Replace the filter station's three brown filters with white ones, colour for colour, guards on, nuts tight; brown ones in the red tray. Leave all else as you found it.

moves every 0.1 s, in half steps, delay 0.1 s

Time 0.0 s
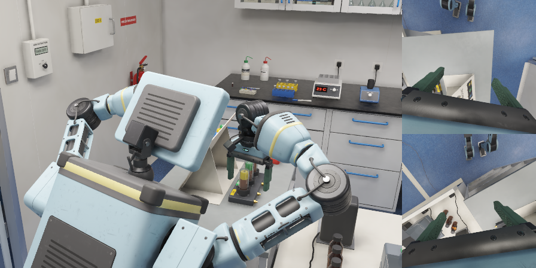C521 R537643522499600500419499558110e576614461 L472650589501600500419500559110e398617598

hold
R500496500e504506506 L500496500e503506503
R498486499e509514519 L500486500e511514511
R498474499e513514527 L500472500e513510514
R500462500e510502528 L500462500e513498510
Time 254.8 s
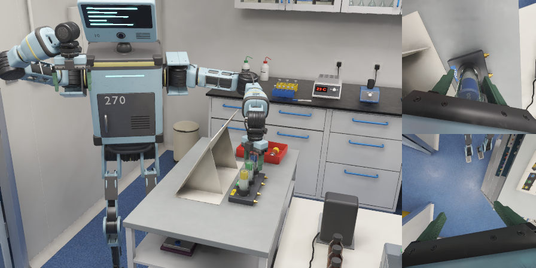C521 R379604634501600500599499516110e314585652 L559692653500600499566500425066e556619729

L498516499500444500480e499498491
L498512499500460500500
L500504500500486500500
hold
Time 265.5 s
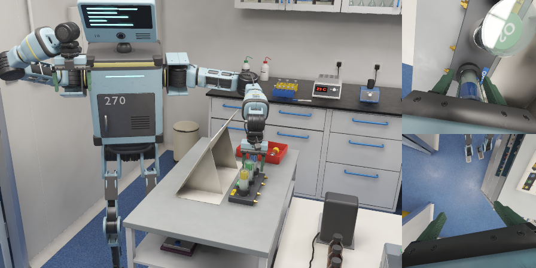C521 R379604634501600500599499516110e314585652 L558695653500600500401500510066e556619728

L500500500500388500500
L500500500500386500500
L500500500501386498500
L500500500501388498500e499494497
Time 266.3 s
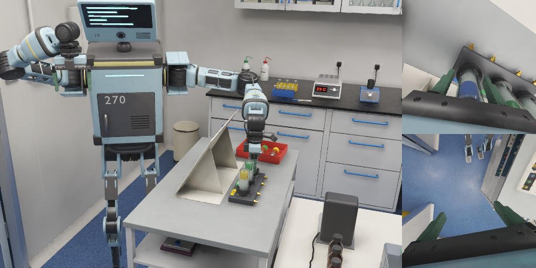C521 R379604634501600501599499516110e314585652 L558695653500600500515500401066e556619727

L500500500500436500500
L500500500500476500480
hold
hold
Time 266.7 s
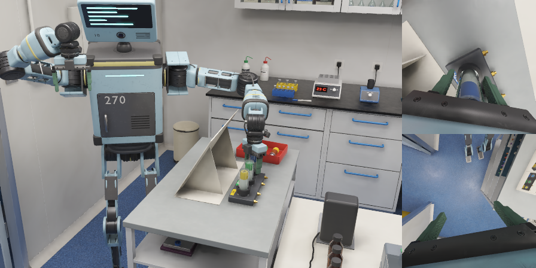C521 R379604634501600501599499516110e314585652 L558695653500600500552500415061e556620728

hold
L500500500500508500500
L500500500500548500500
L500500500499590502500
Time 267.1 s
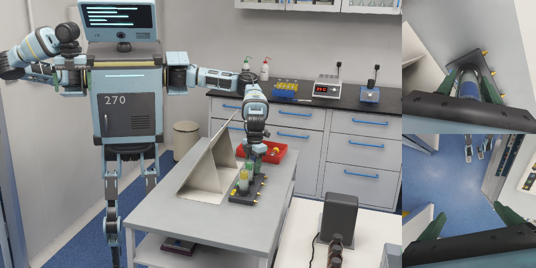C521 R379604634501600500599499516110e314585652 L559695653500600500550500414055e556620727

L500500500499610502500
L499500502499612502500e501494498
L499500502499612502500
L499500502499612502500
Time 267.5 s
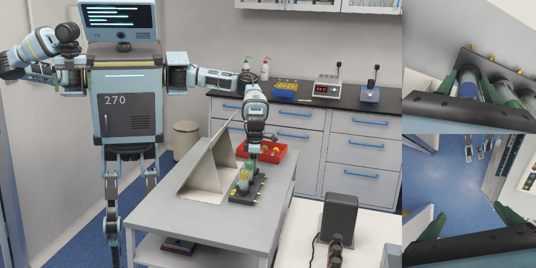C521 R379604634501600500599499516110e314585652 L559695653500600500477500403055e556619727

L499500502501612503500
L499500502501612503500
L499500502499612502500
L499500502499614502500
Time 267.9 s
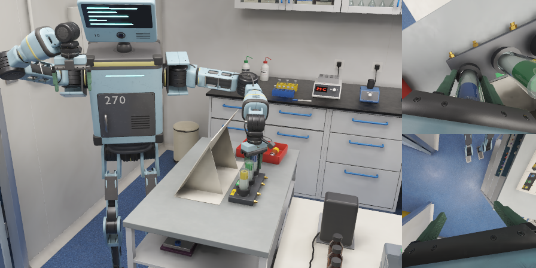C521 R379604634501600501599499516110e314585652 L559695653500600500412500453055e556619727

L499500502501612503500e501494498
L499500502501612503500
L499500502501612503500
L499500502501612503500
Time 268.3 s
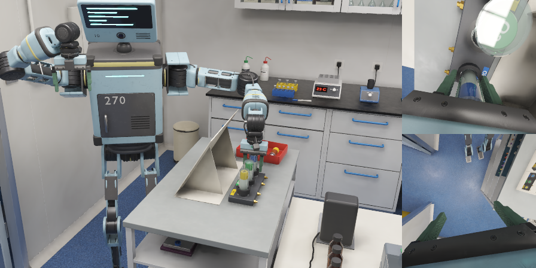C521 R379604634501600501599499516110e314585652 L558695653501600500407501536055e556619727

L499500502501612503500
L499500502501612503500
L499500502504614502500
L499500502502614501500
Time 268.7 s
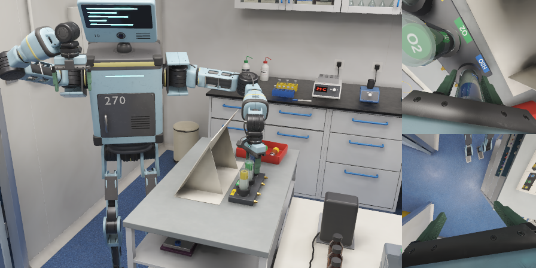C521 R379604634501600500599499516110e314585652 L558695653501600499476501597055e556619728

L500500500504612502500e499494497
L500500500504612502500
L500500500502604501500
L500500500502564501500
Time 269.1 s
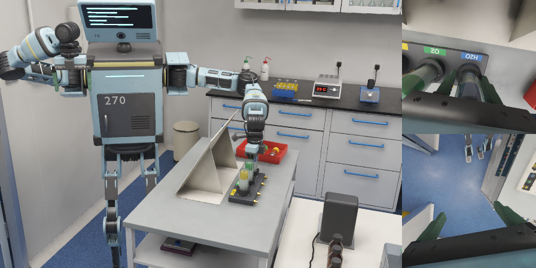C521 R379604634501600500599499516110e314585652 L558695653500600499549501587055e556619728

L500500500502524501511
hold
L500498500501500498500
hold
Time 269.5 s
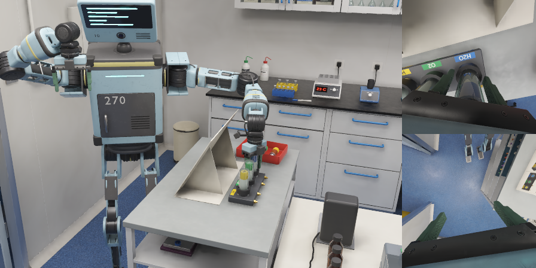C521 R379604634501600500599499516110e314585652 L558695653500600500572500569066e556619727

L500500500
hold
hold
L500500500500452500500
L500500500500404500500
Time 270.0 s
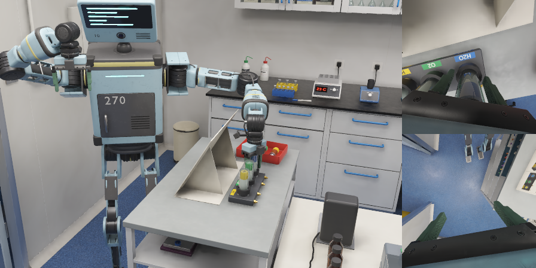C521 R379604634501600500599499516110e314585652 L558695653501600500568500573066e556619727

L500500500500390500500
L500500500500388500500
L500500500501386498500e500494500
L500500500501388498500
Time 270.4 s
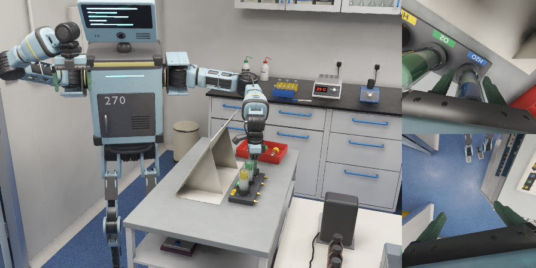C521 R379604634501600500599499516110e314585652 L559695653500600500491500600066e556620727

L498500499498388499500
L500500500498386499500
L502500501501388498500
L500500500501388498500
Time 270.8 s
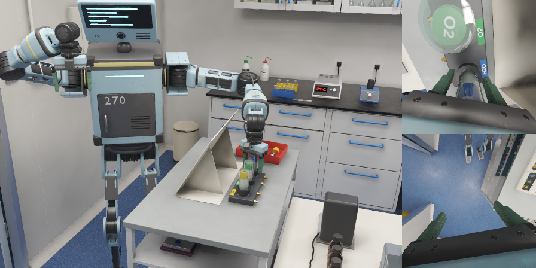C521 R379604634501600500599499516110e314585652 L559695653500600500413500550066e556619727

L498500499500388500500
L500500500500386500500e500494500
L502500501500388500500
L500500500501388498500
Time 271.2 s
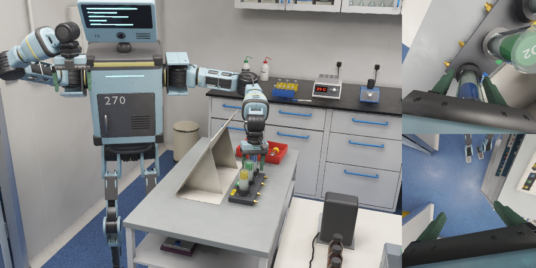C521 R379604634501600500599499516110e314585652 L558695653500600500403500477066e556619727

L499502502501388498500
L500500500501388498500
L500498500500388500500
L500500500500386500500
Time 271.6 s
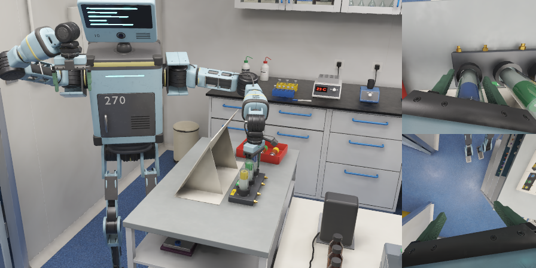C521 R379604634501600501599499516110e314585652 L558695653499600500463500407066e556620727

L500500500501388498500e501496498
L501500498501388498500
L501500498501388498500
L500500500501394498500
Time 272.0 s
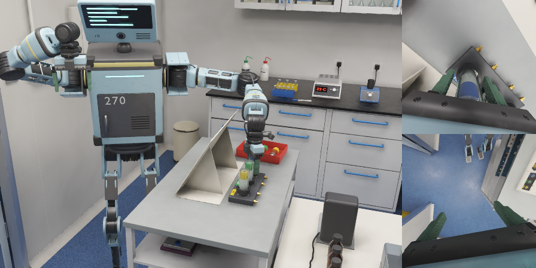C521 R379604634501600501599499516110e314585652 L558695653500600500536500407066e556619727

L500500500498434499500
L499500502500478500480
L499500502
hold
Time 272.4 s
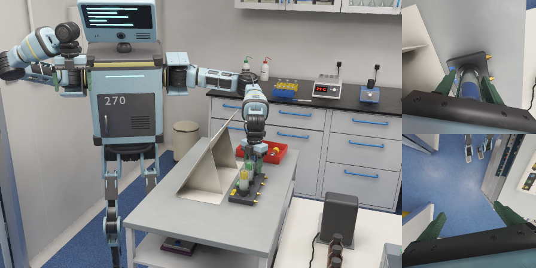C521 R379604634501600500599499516110e314585652 L559695653500600500570500428056e556620728

hold
L498500499500508500500
L498500499499546502500
L498500499499588502500
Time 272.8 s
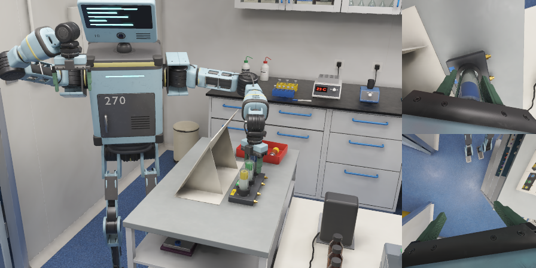C521 R379604634501600500599499516110e314585652 L559695653500600500565500424055e556620727

L498500499499606502500
L498500499499608502500e500494496
L497500501501608503500
L497500501501608503500
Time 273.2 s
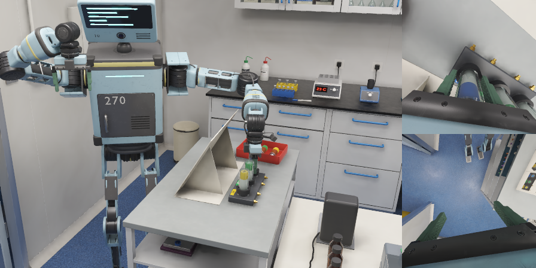C521 R379604634501600500599499516110e314585652 L559695653500600500491500400055e556619727

L497500501501610503500
L497500501501610503500
L499500502501608503500
L499500502499608502500
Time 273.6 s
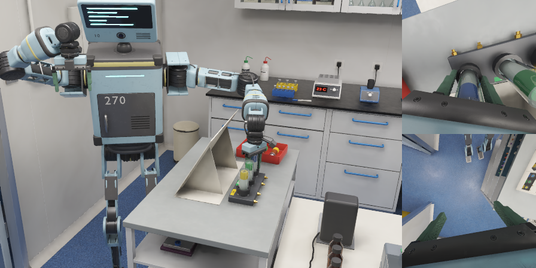C521 R379604634501600501599499516110e314585652 L559695653500600500420500439055e556619727

L499500502499608502500
L499500502501608503500e500494500
L499500502501610503500
L499500502501610503500
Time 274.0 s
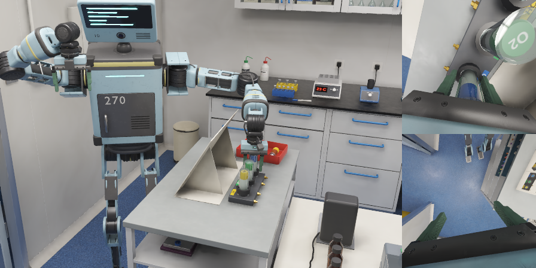C521 R379604634501600501599499516110e314585652 L558696653501600500404501528055e556619727

L499500502501608503500
L499500502501608503500
L499500502501608503500
L499500502502610501500
